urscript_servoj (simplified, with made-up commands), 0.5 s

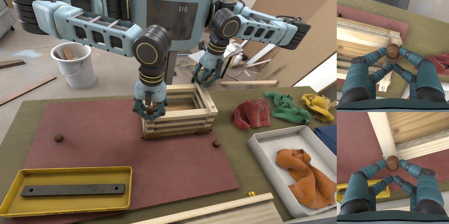R joints 102 36 -96 100 -81 90 167, 470 -117 161, 0 0 -100, 24 97 0, 22, tips 18 -19 131, 19 19 131, -19 7 128, -19 -7 128. L joints 92 47 -81 134 -82 96 -169, 325 116 160, 0 0 -100, -24 97 -1, 20, tips 19 18 131, 19 -18 131, -19 -6 128, -19 6 128. Torso joints 663. Base. Camera 790 -162 551, -62 20 -76, 17 98 12
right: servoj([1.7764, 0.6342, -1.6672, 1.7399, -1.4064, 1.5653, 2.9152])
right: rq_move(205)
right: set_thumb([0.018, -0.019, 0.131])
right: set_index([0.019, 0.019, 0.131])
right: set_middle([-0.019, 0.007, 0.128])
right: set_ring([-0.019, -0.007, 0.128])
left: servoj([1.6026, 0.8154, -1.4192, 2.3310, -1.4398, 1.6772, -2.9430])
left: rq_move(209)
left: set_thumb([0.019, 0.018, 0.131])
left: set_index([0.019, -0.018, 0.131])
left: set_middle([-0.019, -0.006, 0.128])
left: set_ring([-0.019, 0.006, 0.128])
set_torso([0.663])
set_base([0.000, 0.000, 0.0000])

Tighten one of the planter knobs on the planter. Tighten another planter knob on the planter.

right: servoj([1.7531, 0.6055, -1.6392, 1.7223, -1.4180, 1.5812, 2.4378])
right: rq_move(177)
right: set_thumb([0.018, -0.025, 0.131])
right: set_index([0.019, 0.024, 0.131])
right: set_middle([-0.019, 0.022, 0.130])
right: set_ring([-0.019, -0.024, 0.131])
left: servoj([1.6098, 0.8536, -1.4224, 2.3579, -1.4319, 1.6740, -2.4629])
left: rq_move(174)
left: set_thumb([0.019, 0.025, 0.131])
left: set_index([0.019, -0.025, 0.131])
left: set_middle([-0.019, -0.023, 0.131])
left: set_ring([-0.019, 0.023, 0.131])
set_base([0.000, 0.000, 0.0001])
